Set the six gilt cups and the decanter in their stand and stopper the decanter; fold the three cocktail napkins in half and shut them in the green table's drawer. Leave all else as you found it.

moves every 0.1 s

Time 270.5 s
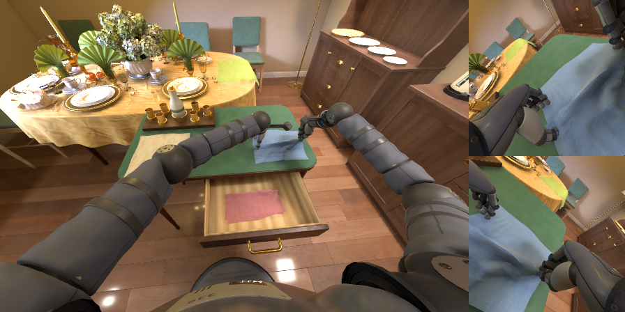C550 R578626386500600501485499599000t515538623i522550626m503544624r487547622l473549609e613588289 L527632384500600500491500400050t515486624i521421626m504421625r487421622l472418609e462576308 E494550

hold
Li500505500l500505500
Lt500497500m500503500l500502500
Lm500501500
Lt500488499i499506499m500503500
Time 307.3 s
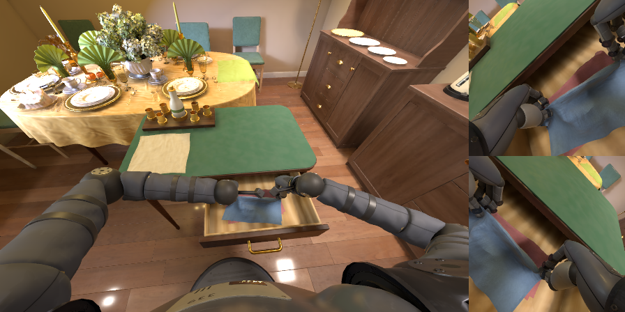C550 R546655326502599484478516596000t517542623i522548625m507547626r487547622l473549609e620597267 L498656321502599484497484401000t518449623i520435625m504446626r488447622l472444609e417589300 E494550

R500506508504500500500 L500506508503500501500
R499506509504500501500 L500505508503500501500
R499506509503500501500 L499505508504500500500
R499505508503500500500 L499506508504500500500
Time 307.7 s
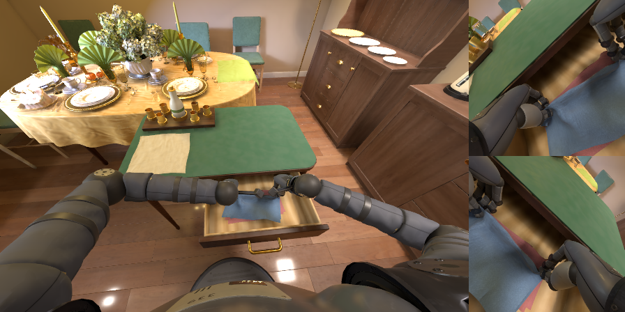C550 R546658330501599489478511597000t517542623i522548625m507547626r487547622l473549609e619598267 L498659325501599489497489401000t518449623i520435625m504446626r488447622l472444609e417590300 E494550

R499504506503500500500 L499505507503500500500
R499503504 L499502504
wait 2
L500500500
hold
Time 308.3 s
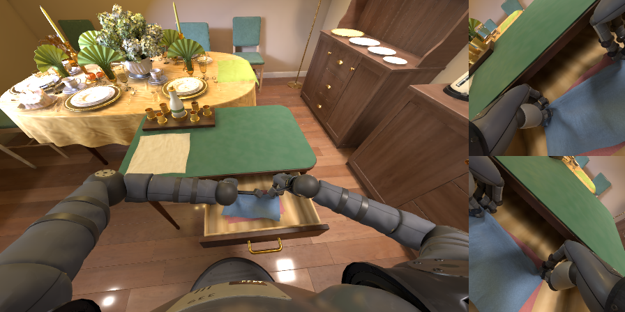C550 R546659331501600491478509597000t517542623i522548625m507547626r487547622l473549609e618599267 L498660327501600491497491400000t518449623i520435625m504446626r488447622l472444609e418591300 E494550

hold
R503500500 L503500500
R506500501 L506500501
R508500502501500500500 L508500501501500500500
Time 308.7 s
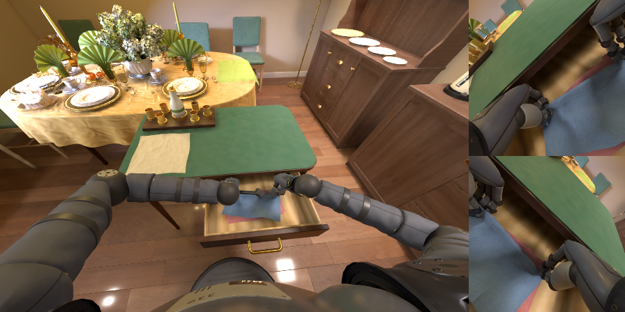C550 R547659332501600491478508597000t517542623i522548625m507547626r487547622l473549609e619599267 L500660327501600491497491400000t518449623i520435625m504446626r488447622l472444609e419591300 E494550

R508500502 L508500501
R508500501 L508500501
R508499501 L508500501
R508499502 L508500501e509499503
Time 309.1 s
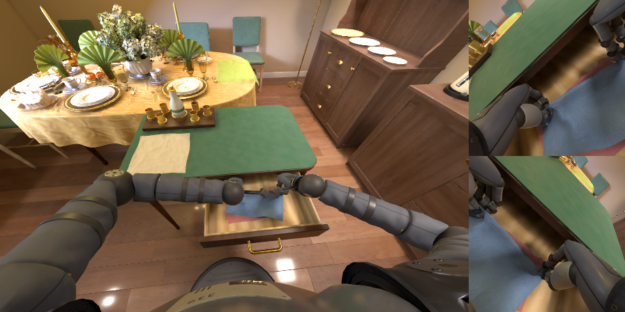C550 R551659332501600492478508597000t517542623i522548625m507547626r487547622l473549609e621596266 L503660328501600492497492400000t518449623i520435625m504446626r488447622l472444609e422592301 E494550

R508500502501501500500 L508500501501500500500e509498503
R508500502 L507500501
R507500501 L506500500
R504500501 L504499500
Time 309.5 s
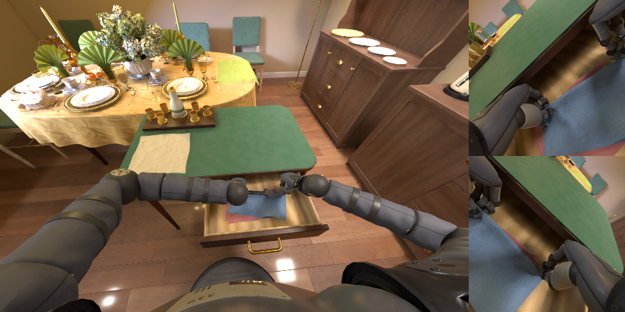C550 R554659333501600493479507598000t517542623i522548625m507547626r487547622l473549609e623594265 L506660328501600493497493400000t518449623i520435625m504446626r488447622l472444609e426592302 E494550

hold
hold
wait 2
Rt501520491i497486493m498493495r500502500l499501500 Lt500481491i500512497m500508496r500499500l500499500
Rt500506497i498499498m497503498r500508500l498508501 Lt498498498i500506499m500500498r500494500l500494500
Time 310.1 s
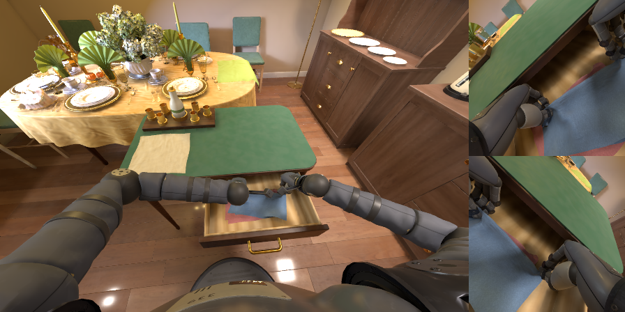C550 R554659333501600493479507598000t516542622i522549625m506547626r487548622l472550609e623594265 L506660328501600493497493400000t518449623i521435625m503447626r488446622l472444609e426592302 E494550

Rt499491501i500512501m498514500r500520502l499514501 Lt497517501i501500500m500490499r500488500l500489500
Rt499484502i500512500m499516500r499521502l500516500 Lt497524501i500498500m501487499r500488500
Ri500513500m499515501r500512499l501509499 Lt497525501i500496501m501487500l501492500
Ri499509500m499508500l501507499 Lt499513501i500497501m500494501
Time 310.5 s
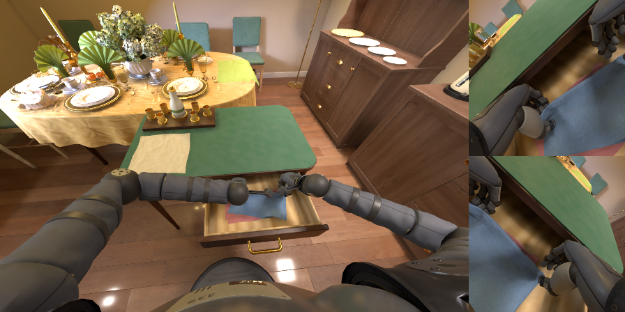C550 R554659333501600493479507598021t515528624i522563625m504564625r487567622l472566609e623594265 L506660328501600493497493400024t515472624i521433625m504433625r488433622l472432609e426592302 E494550

Lt500504500i500499500
Lm500501500l500499500
Rm500501500 Lt500499500
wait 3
R500497499501500500500 L500497500502500500500
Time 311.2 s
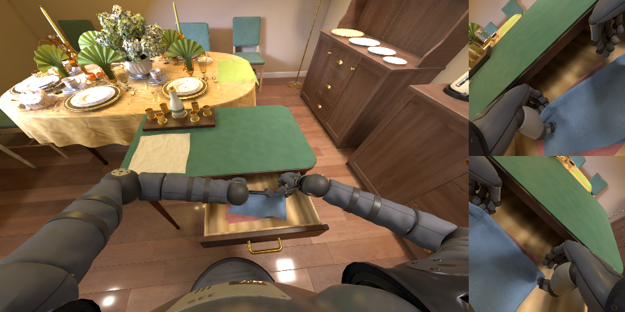C550 R554659333501600493479507598026t515526624i521566625m504567625r487567621l472569609e623594265 L506660328501600493497493400025t515473624i521433625m504433625r487433622l473431609e426592302 E494550

R500495499503500500500 L500494499503500500500
R500493499504500500500 L500493499503500501500
R500492498503499501500 L500492499503500501500
R500491498503500501500 L500490498503500500500
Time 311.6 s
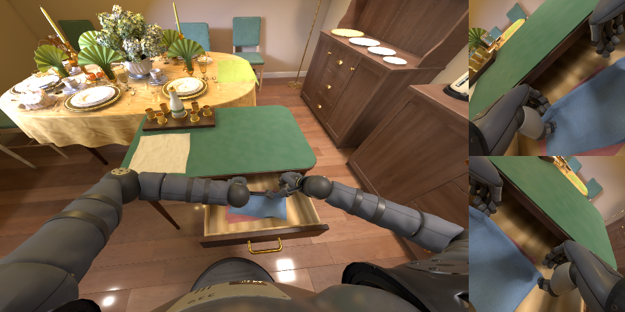C550 R554656333500600498478502598026t515526624i521566625m504567625r487567621l472569609e624592263 L506657328500600497497497400025t515473624i521433625m504433625r487433622l473431609e426592302 E494550

R500489498503500500500 L500488498503500500500
R500486497 L500486498
R500483497 L500483497
R500482497 L500482496e499490505
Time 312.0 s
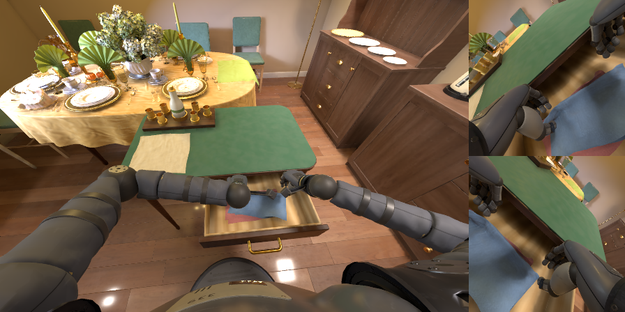C550 R554650332500600500478500598026t515526624i521566625m504567625r487567621l472569609e626589263 L506651327500600500497500400025t515473624i521433625m504433625r487433622l473431609e425590303 E494550

R500481496 L500481497
R499479497 L499479497
R498476498 L498476497
R497472498 L497473498
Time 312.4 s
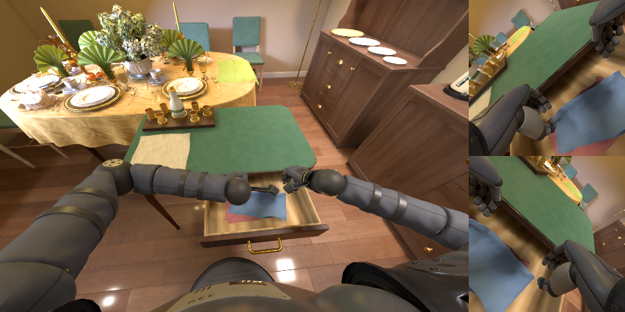C550 R554641330500600500479500598026t515526624i521566625m504567625r487567621l472569609e628585263 L506641326500600500497500400025t515473624i521433625m504433625r487433622l473431609e424585305 E494550

R497470499 L497470499e497484506
R496471499 L497470499
R497474499e501491507 L497474499
R498480499e501492506 L497480500
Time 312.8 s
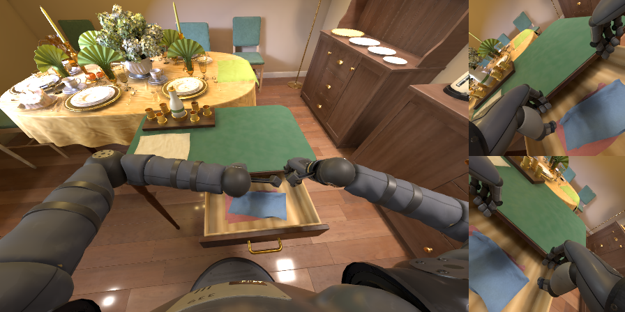C550 R552628330500600500479500598026t515526624i521566625m504567625r487567621l472569609e629581266 L505629325500600500497500400025t515473624i521433625m504433625r487433622l473431609e423579307 E494550

R498487499 L498487500
R499494499 L499494500
R500498500 L500498500
hold
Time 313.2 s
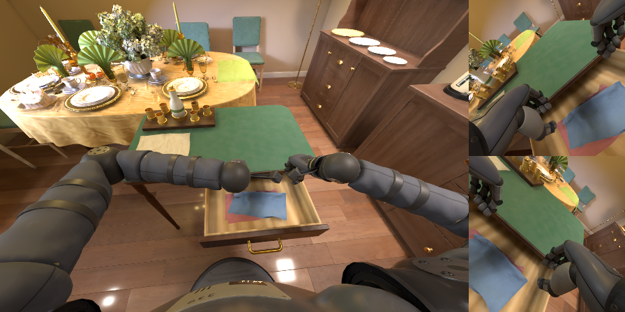C550 R552624330500600500479500598026t515526624i521566625m504567625r487567621l472569609e629580267 L504625325500600500497500400025t515473624i521433625m504433625r487433622l473431609e422577307 E494550

hold
hold
R499505499t500505500i500495500m500495500r500495500l500495500 L499504498t500495500i500504500m500505500r500505500l500505500
R499510497501499500500 L499510496500501500500
R499517494i500495500m500495500l500495500 L498517494501502500500t500495500i500504500m500505500r500505500l500505500
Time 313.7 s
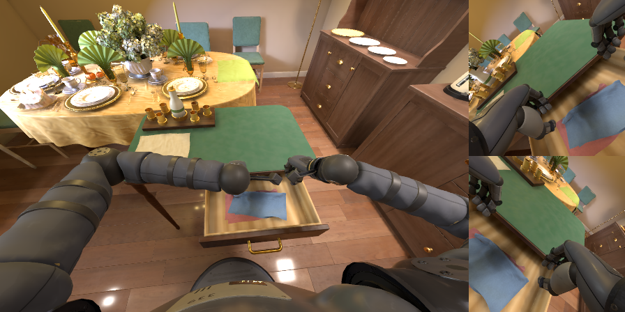C550 R552626329500600501478499598019t515530624i521563626m504563625r487564621l472565609e629580266 L504627324500600500496500400019t515470624i521436625m504437625r487436622l473434609e422578307 E494550

R498522492501498500500m500499500r500497500 L498522491502502500500t500499500i500499500m499500500
R498526491501497500500t501510497i500494498m500497499 L497525490502502500500t501493498i500503499m500502499e498510495
R498528490502498500500t500502499i500498499m500499499 L497527490501502500500t500499500i500503500m500501500
R498528490502498500500t501509497i500495498m500497499 L497527491501502500500t500494498i500503499m500502499
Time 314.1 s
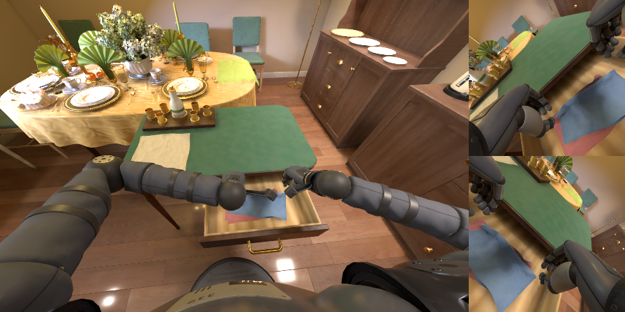C550 R551638325500600503475497597008t516536623i521558624m504560625r487561621l472563609e629583262 L503638320500600502493502400011t516465623i521439625m504439625r488439622l473437609e421584304 E494550

R498527490501497500500t500498501i500501501m500500501 L497528490501503501500t501487496i500506498m500504499
R499527491501497500500t500505499i500498500m500499500 L497526491502503500500t499502501i500500501m500500501
R499526492502498500500t501511497i500495499m500497499 L497524492502502500500t500499500i500500501m500500501e498510495
R498521495t499496502i500503501m500501501 L498520494t499509503i500497502m500498501
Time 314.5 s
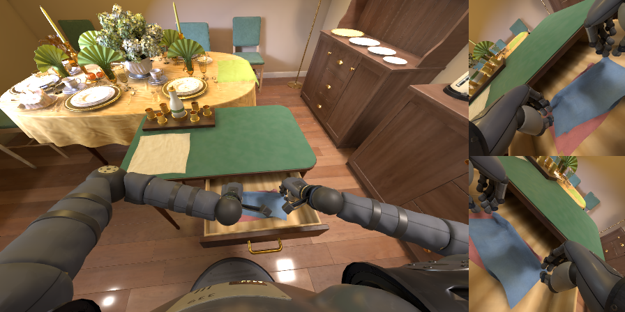C550 R550650322500600505471495596001t516541622i521555624m504559624r487561621l472563609e628587259 L501650317499600505489505401007t515462623i521440625m504441625r488439622l473437609e420589301 E494550

R499516498501499500500m500502501 L499516498500501500500i500499500
R500514500 L499514501
R499513501 L499513502
R499512503 L500512503
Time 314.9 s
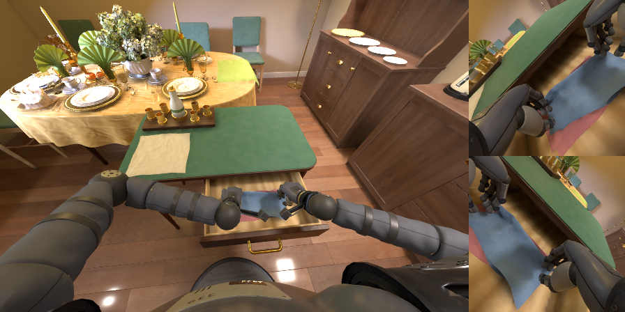C550 R550656321500600506470495595012t515534625i521560626m504561625r487561621l472563609e627590257 L501656317499600505488505401012t515467625i521440625m504440625r488439622l473437609e419592300 E494550

R500511504 L500511503
R500509503 L500509502
R500508502 L500508502
R500507501 L499507501e502500500
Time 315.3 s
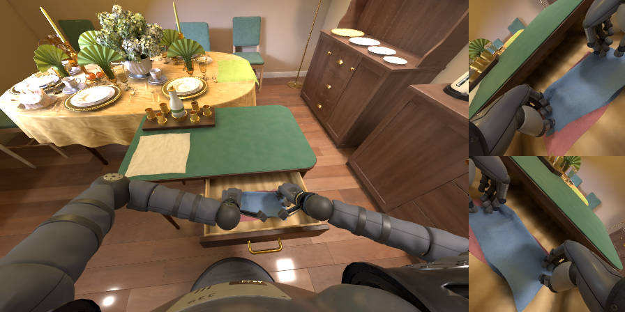C550 R550661323500600506470495595012t515534625i521560626m504561625r487561621l472563609e625593257 L501661318499600505488505401012t515467625i521440625m504440626r488439622l473437609e420594299 E494550

R499506500 L499506500
R499506500 L500505500
R500506500 L500505500
L500503500
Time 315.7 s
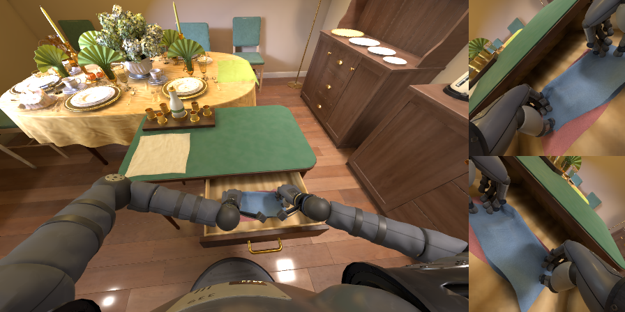C550 R550663323500600506470494595012t514534624i521560626m504561625r487561621l472563609e625594257 L501663318500600505488505401012t514467625i521440625m504440626r488439622l473437609e420595299 E494550

Rt501499500
L500503501
Lt501501500
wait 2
R501502501502500501500t502489500i500509500m500508500r500508500l501508500 L500501502503500500500t502510500i500492500m500492500r500492500l500492500
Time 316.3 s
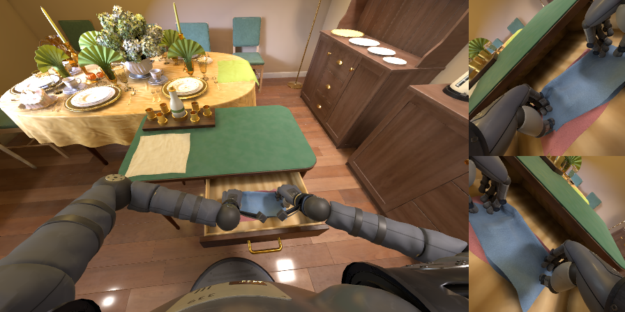C550 R550663323500600506470494595012t514534624i521560626m504561625r487561621l472563609e625594257 L501663318500600505488505401012t514467624i521440625m504440625r488439622l473437609e420595299 E494550

R500501502505500501500t502478500i500517500m500516500r501514500l500513501 L500500502506500501500t502521500i500483501m500484500r500486500l499485500
R499501502505500500500t502467499i500523500m500522500r501521500l499522500 L500500502505500501500t502532498i500476500m500482500r500480500l498478500
R499501502503500500500t502458497i500525500m500524500r500524500l499524498 L500501502503500500500t502540497i500474500m500480501r500476500l499477498
R500502502t502461495i500519500m500519500r500521500l501518497 L500502503t502536495m500480500r500480500l501483497
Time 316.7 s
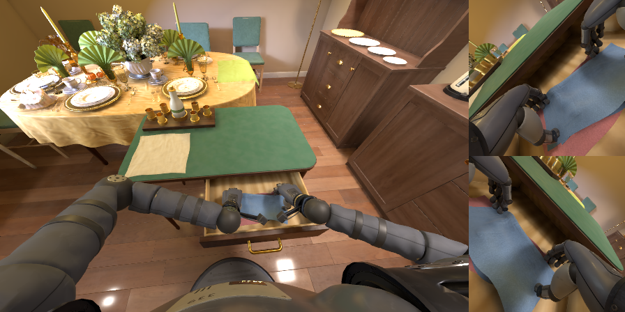C550 R549662324499599512470488595063t516507624i521584626m504584626r488583622l471586609e625595256 L501662320499599511488511401062t516494624i521415626m504420626r487417622l471413609e421595299 E494550

R500504502t502471494 L500503503t501527495i500489500r500487500
R500503504499500500500t500485495l501503499 L499503503499500500500t500514496i500497500l501497499
R500501504498500500500t499496499 L500501503498500500500t500504499
R499500503t498504501 L500500503498500500500t498497501l500499500
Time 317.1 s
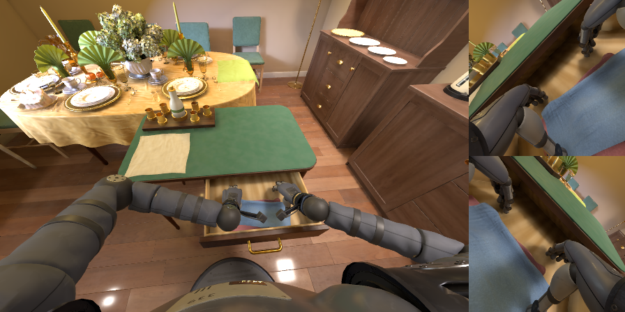C550 R549663325499600510470491595096t518478618i521595626m504595626r488595622l472595607e624596257 L501663321499600509488509401096t518520619i521405626m504406626r487405622l472404607e421595299 E494550

R499500503499500500500t498509503 L500499503t498492502
R499500504t498512503 L500499504499500500500t497487504
R499500504499500500500t498512502 L500500504t498486504
R499500503498500500500 L500500504499500500500t499489503
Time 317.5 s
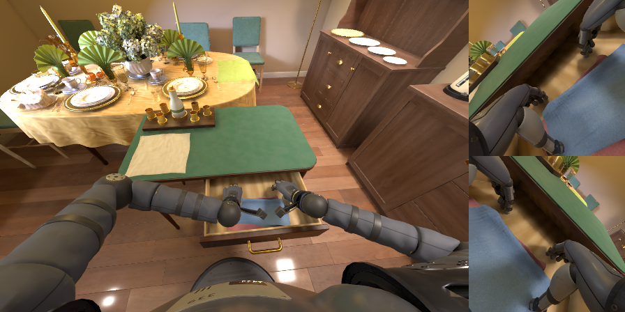C550 R549663327499600508470492595090t516490622i521595626m504595626r488595622l472595607e623596258 L501663322499600508488507401088t515508623i521405626m504406626r487405622l472405607e421594299 E494550

R499501503 L500500504499500500500t500492502
R499501504t499502501 L500501504499500500500t500494501
R499500503499500500500 L500501504499500500500t501495501
R499501503t499502501 L501501504
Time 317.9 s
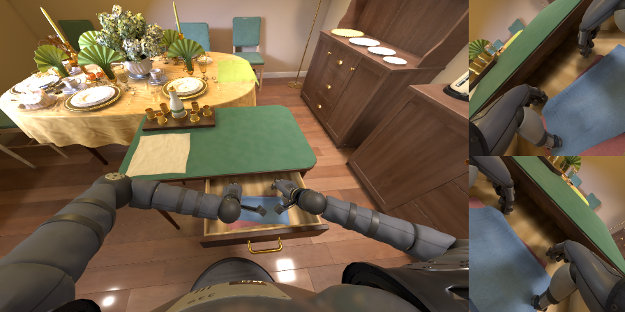C550 R548663328499600506470494595086t515494622i521595626m504595626r488595622l472595607e623597260 L502663324499600505488505401081t515502624i521405626m504406626r487405622l472405607e421594300 E494550

R499501504t500502500 L501501504e501496503
R499500504499500500500t500503500 L500501503499500500500
R499501504t500503500 L500501503
R499501503 L500501504t500498500
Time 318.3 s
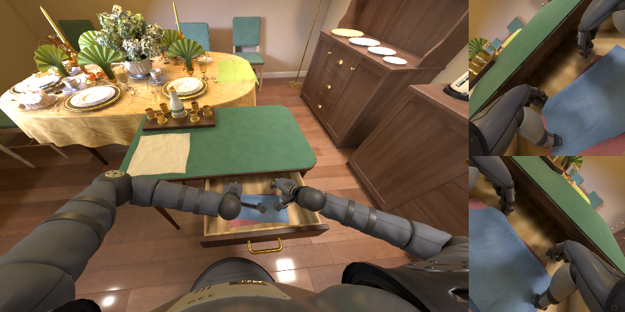C550 R548663330499600504470496595084t514496623i521595626m504595626r488595622l472595607e622597261 L502663325499600504488504401080t515501625i521405626m504406626r487405622l472405607e421592300 E494550

R499500503500500500500t501503501 L501501504500500499500
R499500504499500499500 L501501504499500499500
R499501504t501503501 L500501503
R499501502 L500500502
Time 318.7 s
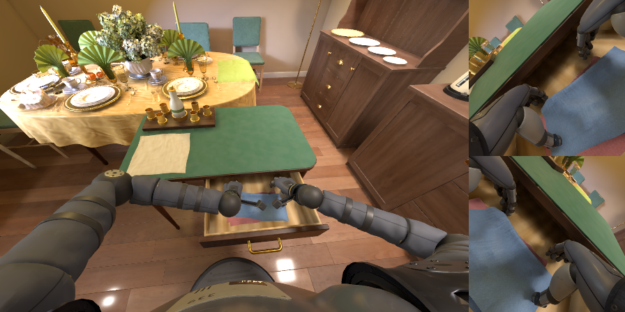C550 R547663331500600503470497595082t515498623i521595626m504595626r488595622l472595607e621598262 L502663326500600503488503401080t515500625i521405626m504406626r487405622l472405607e421592300 E494550

Rt501503500 L500500501t501499500
hold
Rt501502500
Lt500501500
hold
R500500500t500501501 L500500500
R500497500502500501500 L500496499501500500500
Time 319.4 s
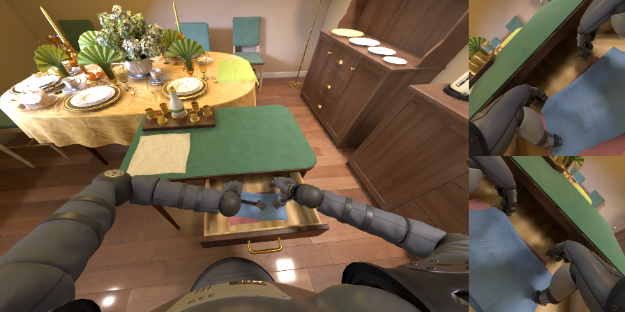C550 R547663331500600503470497595079t515501624i521595626m504595626r488595622l472595607e621598263 L502663326500600503488503401080t515500624i521405626m504406626r487405622l472405607e421592300 E494550

R500493499503500501500 L500492499503500501500
R500490498503500500500t500500501e505493499 L500490499503500501500t500501500
R501489497503500500500t500498500 L500489497503500500500
R501488496503501500500 L499489495503500500500
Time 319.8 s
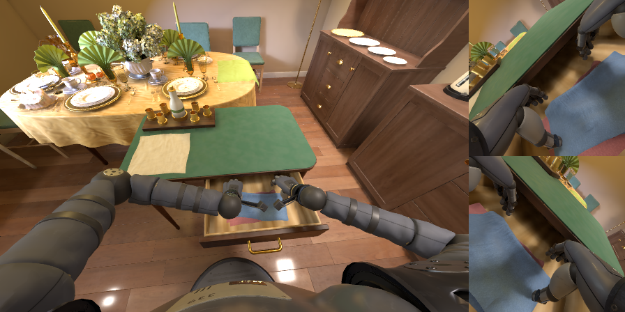C550 R547658330499600508470492595080t515500625i521595626m504595626r488595622l472595607e623596262 L502658326499600508488508401081t515501624i521405626m504406626r487405622l472405607e421591301 E494550

R502488493502501500500 L499488492502499500500
R503487491t500499500 L499487491
R502486490501501501500 L499486490501499500500
R501483492 L498483491e499493504
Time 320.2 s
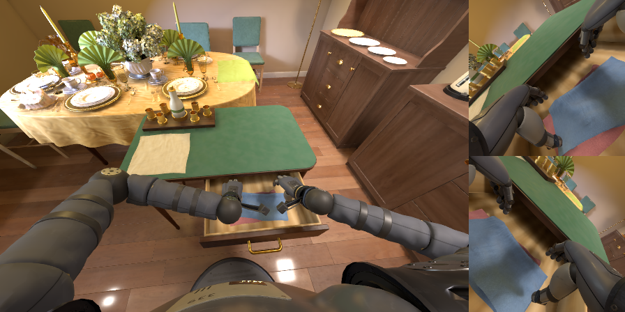C550 R548652326499599510472490595081t515499625i521595626m504595626r488595622l472595607e625592259 L501652322499600510490510401081t515502624i521405626m504406626r487405622l472405607e420590301 E494550

R500479494500501500500 L497479494500499500500e498489505
R499473497499502500500 L495473497499498500500e495487505
R498467498498502500500 L494467498498498500500e494485505
R497464498498501500500 L494464498498498500500e494484505
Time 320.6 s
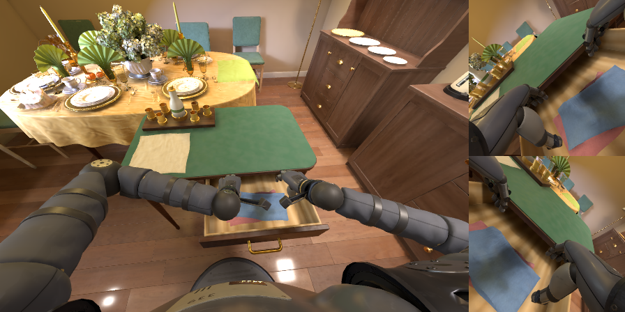C550 R548639325499600509474491596081t515499625i521595626m504595626r488595622l472595607e628587261 L499639320499600508492508401081t515502624i521405626m504406626r487405622l472405607e418585303 E494550

R497464499498501500500 L494464498498498500500e494483505
R498466499498502499500 L494467499498499500500e495483504
R498471499498502499500 L495471499498499500500e496485504
R498479500498501500500 L496479499
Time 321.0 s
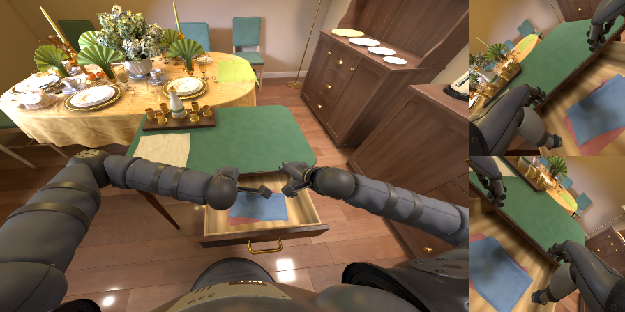C550 R547625324500600506477494597081t515499625i521595626m504595626r488595622l472595607e628584265 L497625319499600506494506400081t515502624i521405626m504406626r487405622l472405607e416577305 E494550

R498486501 L498486500499499500500
R499493501 L499493500
hold
L500500500
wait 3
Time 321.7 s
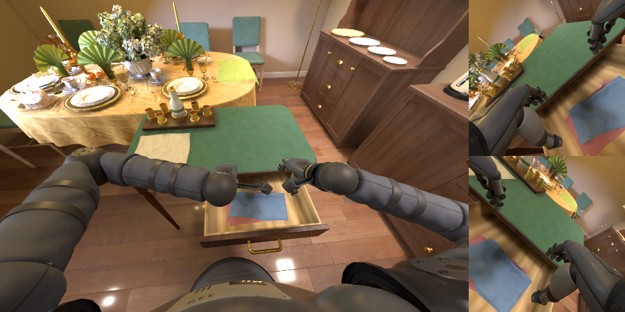C550 R547623325500600505477495597081t515499625i521595626m504595626r488595622l472595607e627583267 L496622319499600505495505400081t515502624i521405626m504406626r487405622l472405607e415576305 E494550

R496499501t500503500i500498500m500496500r500496500l500496502 L496500502t500496500i500503500m500504500r500503500l500504502
R491499503t500511500i500490500m500488500r500488500l500489502 L490499504t500488500i500511500m500512500r500511500l500512502
R484499507r500488500l500489502 L483499507i500511500
R478499511t500510500i500491500m500489500r500489500 L477499511t500489500i500510500m500511500r500511500l500506500
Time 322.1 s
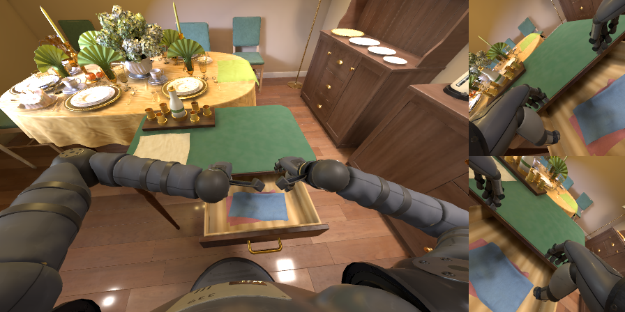C550 R541622327499600505477495597062t515509625i521586626m504584626r488584622l472584609e624589271 L491622322499600505495505400060t515491625i521416626m504416626r487415622l472417609e411575304 E494550

R470498514t500507500i500492500m500495500r500495500l500496500 L470498514t500497500i500504500m500505500r500504500l500503500
R465497517t500502500i500497500m500496500r500497500 L464498516t500497500i500504500m500503500r500505500e463488482
R460497519t500502500i500496500 L460498518t500497500i500503500e460486478
R458497520500501500500t500502499i500498499m500498499r500499500 L458498520500499500500t500494499i500504499m500503499e461488475
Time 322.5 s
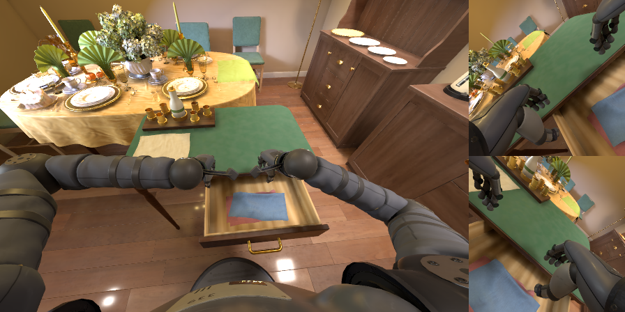C550 R525622335500600505477495597052t515513625i521580626m504579626r488580622l472581609e607601284 L475621329499600505495505400051t515486625i521421626m504421626r487420622l472419609e395571296 E494550

R458498519t500511499i500493499m500496499 L457497520t500498500i500501500m500501500e465490473
R459498520500500500500t500502500i500498500m500499500 L457497520e469488473
R459497520t500499500i500501500m500501500 L458497520m500499500
R458497520 L458498520
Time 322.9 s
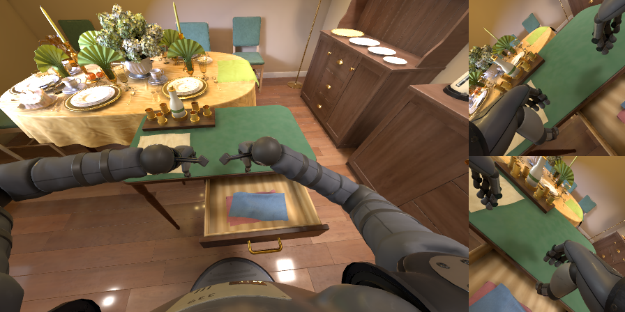C550 R507621344500600504477496597046t515516624i521577625m504578625r488580622l472581609e587605297 L456620338499600505496505400049t515485624i521421626m504421625r487421622l472419609e381566284 E494550

R458497520 L458498519499500500500
R459497520t500499500e460495520 L457497520
R459498520e461492518 L458497520500499500500
R459497520 L458497520
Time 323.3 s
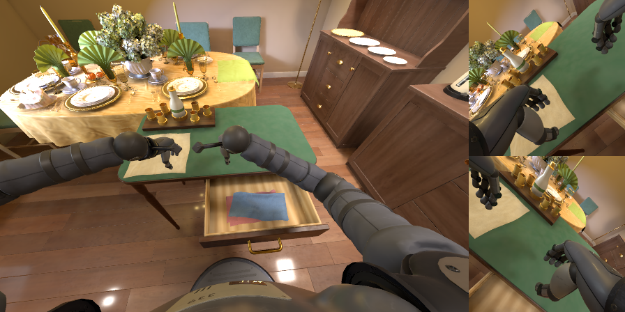C550 R488619353500600504477496597048t515515624i521578625m504578625r488580622l472581609e569604306 L437619347499600504497504400049t515485625i521421626m504421625r487421622l472419609e373562273 E494550

R459497520 L458498520
R459497520500500500500 L457498519
R459498519 L457497519e493491488
R458498520 L458497520500499500500
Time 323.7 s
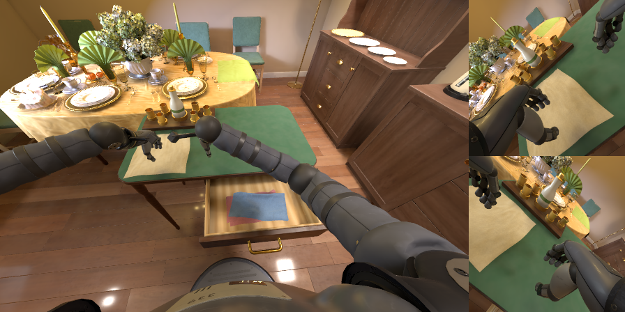C550 R470619361501600504477497597048t515515624i521578625m504578625r488580622l472581609e550599311 L418618356499600504497504400049t515485625i521421626m504421625r487421622l472419609e369560267 E494550

R458498520e463478509 L458497520
R459497519e467468513 L458498520
R461497519500501501500e469464511 L460497519
R464497518e468464507 L463497517
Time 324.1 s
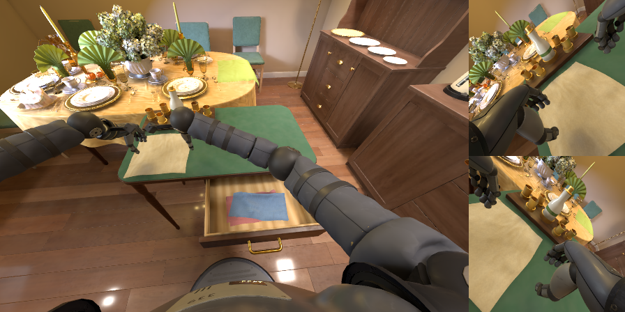C550 R452617370501600503478497597048t515515624i521578625m504578625r488580622l472581609e534586316 L400617365500600503497503400049t515485625i521421626m504421625r487421622l472419609e368558265 E494550

R470498515e471470502 L469498514
R476498512e474476499 L475499511
R484499509e481483498 L483499508
R490499506e488489498 L489499505
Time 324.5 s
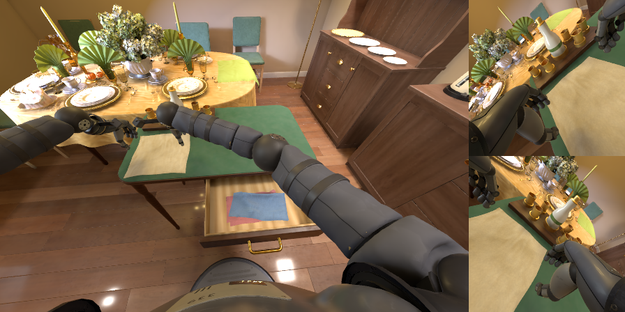C550 R442617375500600503478497597048t515515624i521578625m504578625r488580622l472581609e522575316 L390617369500600503497503400049t515485625i521421626m504421625r487421622l472419609e369558267 E494550

R496499503 L495499503
hold
hold
hold
